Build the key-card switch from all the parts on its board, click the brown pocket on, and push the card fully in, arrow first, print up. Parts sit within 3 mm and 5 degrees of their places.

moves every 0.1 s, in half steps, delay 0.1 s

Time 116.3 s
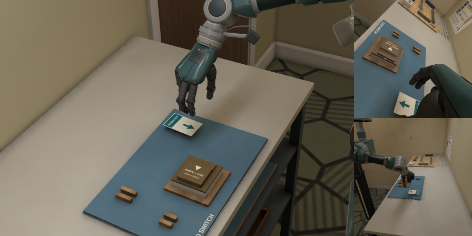C539 R502702512499600499433499425060t515509625i523584626m506585625r490540566l478539559e591629512

R532498490505508505500e563574498
R531500486505506505500e564636494
R531500486505506503500e550670483
R534504490505510503500e536646473
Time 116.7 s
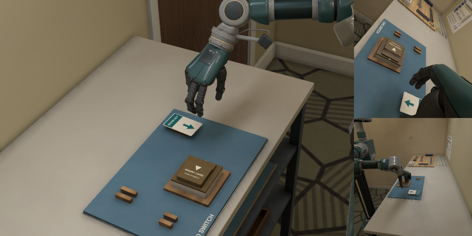C539 R508702510495600502430498428060t515509625i523584626m506585625r490540566l478539559e602645512

R530510496507508504500e531596471
R519514499509506505500e520558479
R495512505506500502500e496510499
R471510509501494498500e474466518
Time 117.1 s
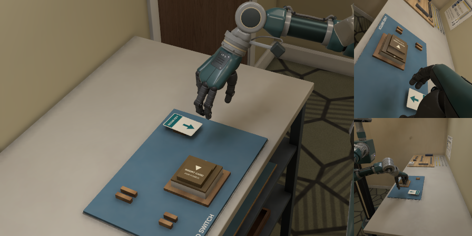C539 R512704510492599507426499432060t515509625i523584626m506585625r490540566l478539559e609668506

R458508516499490498500e458456524
R462508517497490497500e452486516
R467506516496492499500e449528505
R466506511496492499500e445550497
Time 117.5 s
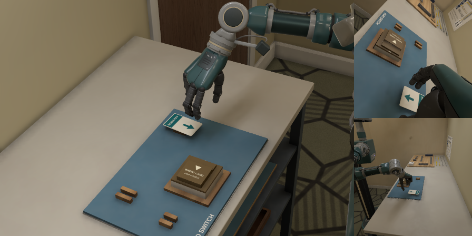C539 R504706513494600505431500428060t515509625i523584626m506585625r490540566l478539559e601663510

R460508512499490498500
R448508517497488497500
R440510521497486497500
R441510519497486495500
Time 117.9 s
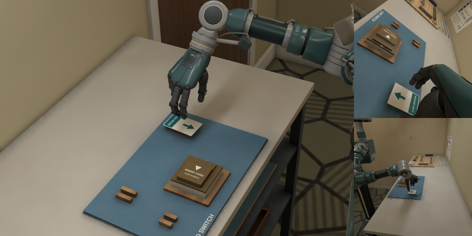C539 R495709517496600501437498422060t515509625i523584626m506585625r490540566l478539559e587673509

R450508516499486496500
R466504510499490498500
R482502505
R494498500
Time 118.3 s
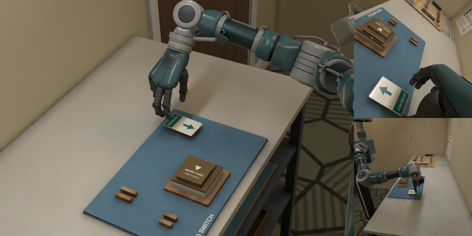C539 R485710520499600499444499417060t515509625i523584626m506585625r490540566l478539559e569677507

hold
hold
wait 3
R504498501
hold
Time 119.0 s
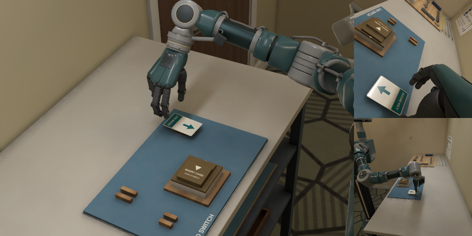C539 R485710520499600499444499417060t515509625i523584626m506585625r490540566l478539559e567677507

R504498501
R502498499
hold
hold
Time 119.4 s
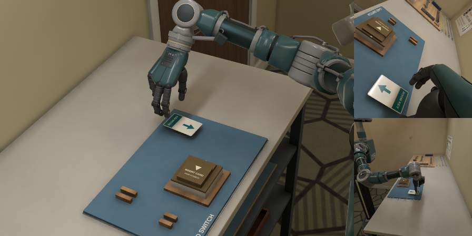C539 R485710521499600499444499417060t515509625i523584626m506585625r490540566l478539559e567677507

R504506493500498500500
R505516489
R509530484
R511536482
R510536486
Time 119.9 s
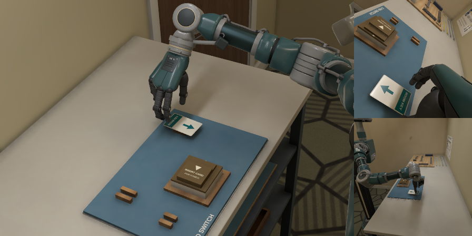C539 R486714519499600499444499417060t515509625i523584626m506585625r490540566l478539559e569678506

R506526491
R502518492498498499500
R502510494
R501502496500500500500
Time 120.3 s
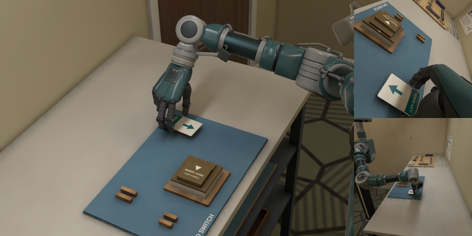C539 R487720518499600499445498417060t515509625i523584626m506585625r490540566l478539559e571681506

hold
hold
Rt500504500i500496500m500495500
hold
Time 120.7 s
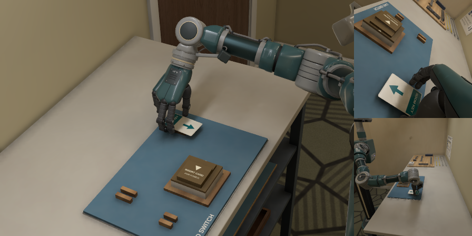C539 R487721517499600499445498417060t515509625i523584626m506585625r490540566l478539559e571681506

Rt500505500i500495500m500495500
Rt500501500i500500499m500499500
Rt500501500r500500499l500500499
Ri500501500
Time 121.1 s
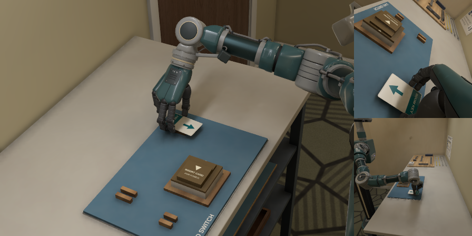C539 R487721517499600499445498417052t515513625i523580625m506580625r490540566l478539559e571681506

Ri500499501
Rr500500499
Ri500499500
hold
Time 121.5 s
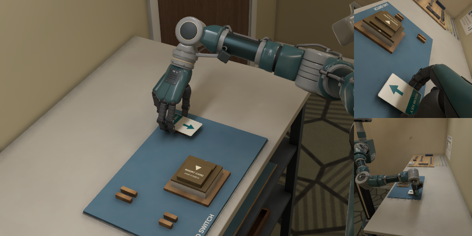C539 R487721517499600499445498417053t515513625i524581626m506580625r490540565l478539559e571681506

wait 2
R501492496
R501478496
R506460493502508501500
R515446483502522501500
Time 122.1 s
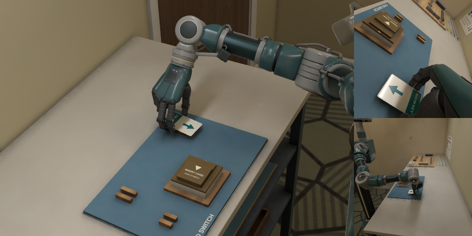C539 R487719517499600499445498417053t515513625i524581625m506580625r491540564l478539559e571680506

R524452471500538500500
R531470463499550502500
R534486459501556502500e605456512
R535492456501558502500
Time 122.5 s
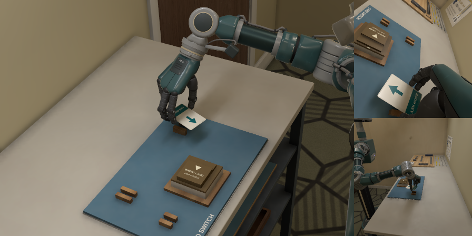C539 R491710513498600500426499433053t515513625i524581625m506580625r491540564l478539559e584676508

R530496458501554502500e582408512
R524498465501544502500e557372513
R517498469500536500500e524332513
R516500471500536500500m500499500e499328502
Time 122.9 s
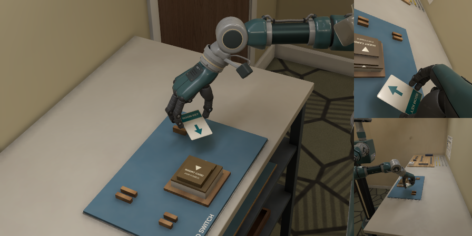C539 R498709506497600503406498465053t515513625i524581625m506580625r491540564l478539559e602656511

R520500470500540500500t500501500e490366491
R525500467501544502500i500499500e501428488
R522498471501538502500t500501500m500499500r500500501l501500501e510478492
Rt500501500l501500500
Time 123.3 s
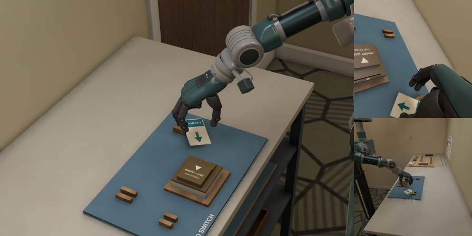C539 R502709500498600505400499492051t515514625i523580625m506580625r491540564l478539559e602629510

Rl500500501
Ri500499500r500500501
hold
Rt500499500i500501500m500502500
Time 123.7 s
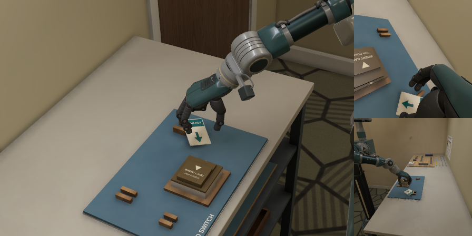C539 R503709498498600505400498500050t515514625i523580625m506579625r491540566l479539559e603629510

R499500504501498502500t500494500i500506500m500506500
R498502514503496505500
R494504529504494507500
R490506543506492510500
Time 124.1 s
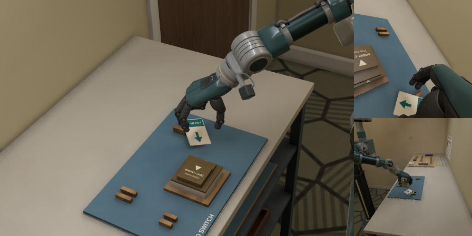C539 R503710500496600506400496498060t515510625i523584625m506584625r491540566l478539560e603628510

R488510553507488514500
R487510555508488515500
R488512551508490515500
R488514544507490514500
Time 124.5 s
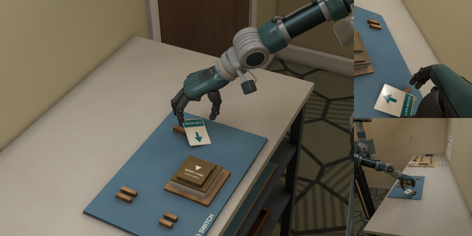C539 R499712512486599510401487490061t515509625i523585625m506585625r491540566l478539560e602628510

R491520533
R495524517503496505500
R497526505
R496524499
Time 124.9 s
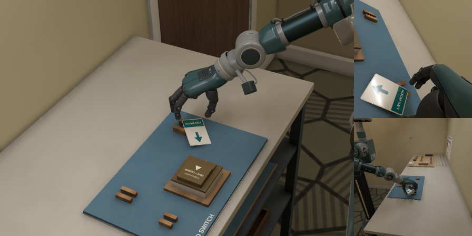C539 R498716519480597511403482486061t515509625i523585625m506585625r491540566l478539560e603634511

R499518498
R499512496
hold
hold
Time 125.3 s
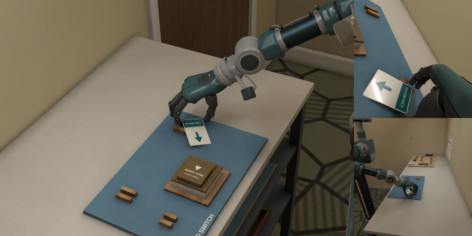C539 R497720519480597512403482485061t515509625i523585625m506585625r491540566l478539560e603639511

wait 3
R499500496
R498500493
hold
hold
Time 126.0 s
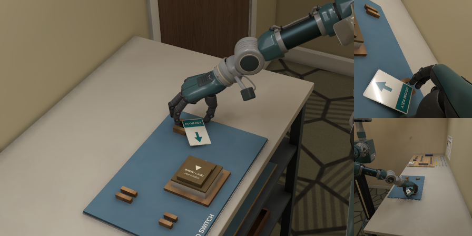C539 R497720519480597512403482486061t515509625i523585625m506585625r491540566l478539560e603640511

R501498496t500501500i501499500m500499500
R503498497t500505500i501495500m500495500
Ri500495500
Rt500505500i500496500m500496500
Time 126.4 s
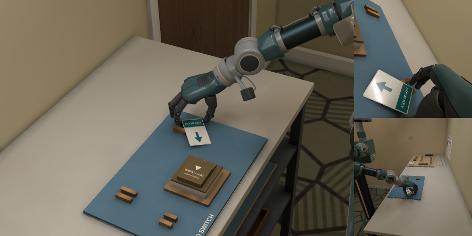C539 R497720519480597512403482486058t515510625i524583625m506583625r491540566l478539560e603640511

Rt500502500i500499500m500499500r500500499l501500499
hold
Rt500502500i500499500m500499500r499500498l500500498
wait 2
R497498495499500498500i500498500
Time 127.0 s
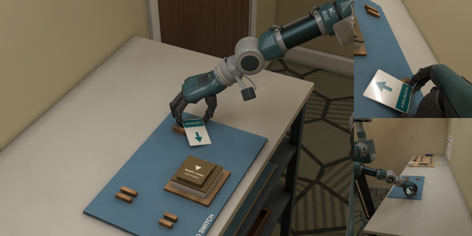C539 R497720519480597512403482485051t515514625i524580625m506579625r490540564l478539558e603639511

R495496497497500495500
R491496502496500491500m500499500r500501499
R488494507495500488500t500502500
R485494508493498486500
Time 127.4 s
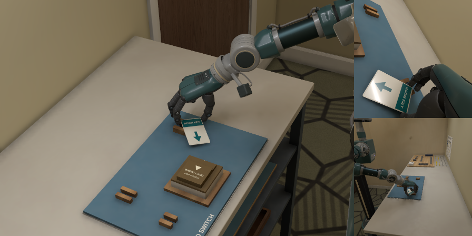C539 R496720519485598509402486486051t515514625i524580626m506578625r490541564l478539558e603643512

R485494510493498486500t500503500i499498500
R485498510493500486500l501501500
R485498510495500488500e475570493
R485500510496500491500
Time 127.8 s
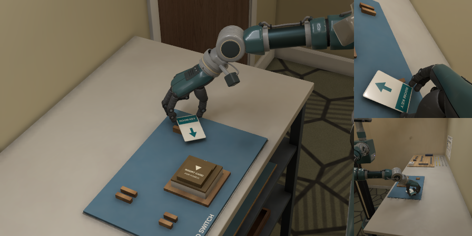C539 R493720522495600504401495486049t515514625i523580626m506578625r490541563l479539557e600658511

R485500510498500493500
R485500510t500499500i500501500m500501500r500499503l500500502
R485500508499500498500
Rr500500502
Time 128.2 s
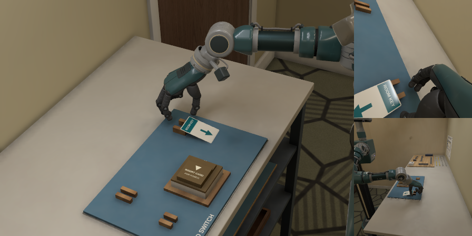C539 R490720524499600502401499485048t515516625i523578626m506578625r490540565l479540558e594668510

Rr500500501l500499501
hold
R501494496t500498500i500501500m500502500
R501484498
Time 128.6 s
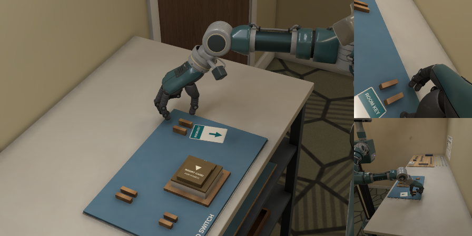C539 R489720525499600501401500485049t515515625i523579626m506579625r490540566l478539560e592669510

R503472497500496500500m500501500
R506462491500488500500
R511462489500478500500
R514474485500468500500
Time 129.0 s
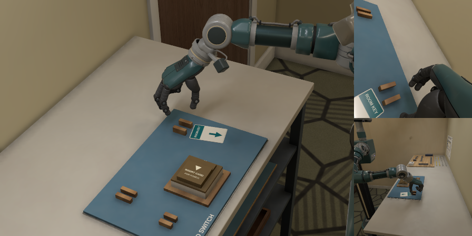C539 R490714524499600501402500480051t515514625i523580626m506580625r490540566l478539560e592668510

R517490482500462500500
R518500480500458500500
R520502480500458500500
R520502480500460500500
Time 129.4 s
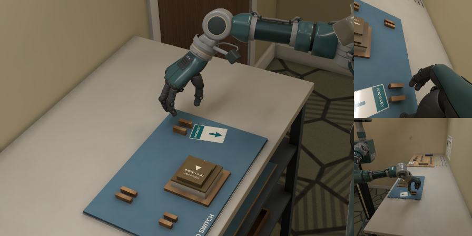C539 R493712521499600501411500454051t515514625i523580626m506580625r490540566l478539560e592668510

R520504480498460499500
R518504480499460498500
R518506480501460498500
R517506482500460500500
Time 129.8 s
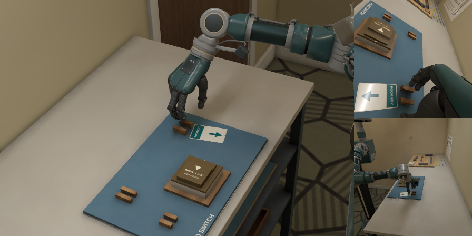C539 R497713517499600500428500430051t515514625i523580626m506580625r490540566l478539560e589670510

R519506482500460500500
R519504482501460498500
R520504480501460498500
R517504482500464500500
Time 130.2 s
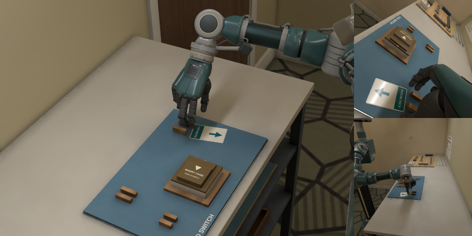C539 R500715514500600500452500412051t515514625i523580626m506580625r490540566l478539560e585673509

R515504483500468500500
R512504487501476498500
R506502491501486498500
hold
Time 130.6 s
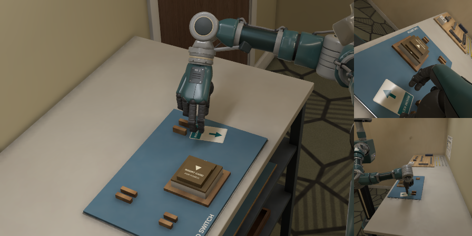C539 R503716511500600500471500404051t515514625i523580626m506580625r490540566l478539560e582674509

R503498497
hold
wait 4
R502498501
hold
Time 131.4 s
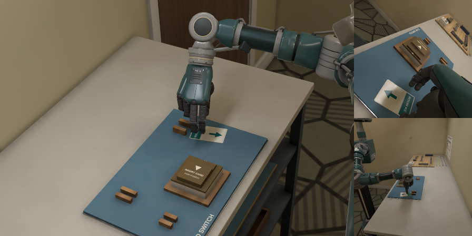C539 R503716511500600500472500404051t515514625i523580626m506580625r490540566l478539560e582674509

hold
hold
R501504496
R499508496
